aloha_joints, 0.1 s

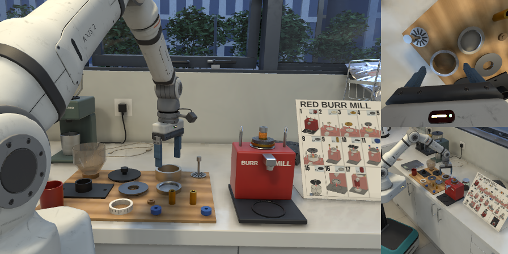R joints -53 46 86 0 47 106, 425 494 873, 0 1 -100, -79 -61 -1, 95. Torso joints 496. Base. Camera 154 -308 1158, 39 90 -21, 92 -39 2
[-0.933, 0.802, 1.509, 0.005, 0.824, 1.847, 0.86, 0.496, 0.000, 0.000, 0.000]

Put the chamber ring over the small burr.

[-0.933, 0.837, 1.514, 0.005, 0.782, 1.848, 0.86, 0.496, 0.000, 0.000, 0.001]
